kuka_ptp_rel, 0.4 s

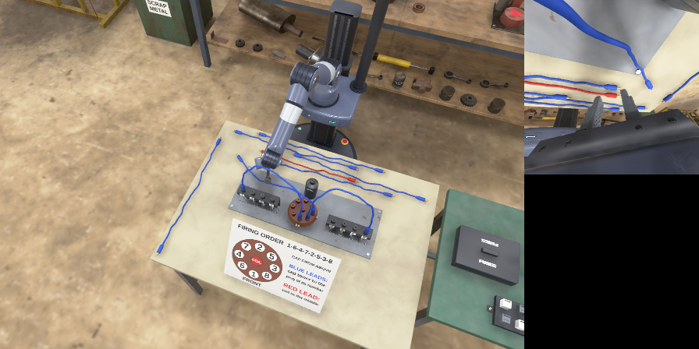R joints 7 57 62 -18 83 -36, 539 -124 109, -39 -26 -89, 57 -82 -1, 34. Torso joints 539. Base. Camera 1329 211 1529, -45 -20 -87, -37 93 -3

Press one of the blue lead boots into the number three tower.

PTP_REL {A1 -0.18, A2 3.57, A3 -3.38, A4 -11.66, A5 2.83, A6 -9.32}
